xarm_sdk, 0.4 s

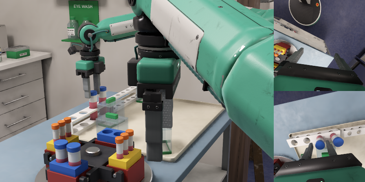R 721 -377 975, -1 0 -100, -30 -95 0, 46. L 379 327 1133, 0 0 -100, 0 100 0, 110. Base. Camera 306 843 1354, 20 -94 -28, -98 -20 -2
right.set_servo_cartesian([720.7, -376.7, 975.3, 179.9, 0.4, -17.4])
right.set_gripper_position(353)
left.set_servo_cartesian([378.8, 327.3, 1133.0, 179.9, -0.1, 180.0])
left.set_gripper_position(850)
base.move(0.0, 0.0, 0.0)

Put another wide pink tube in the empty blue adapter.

right.set_servo_cartesian([720.9, -377.1, 975.3, 179.7, 0.5, -17.0])
right.set_gripper_position(2)
left.set_servo_cartesian([378.8, 327.2, 1133.0, 180.0, -0.1, 180.0])
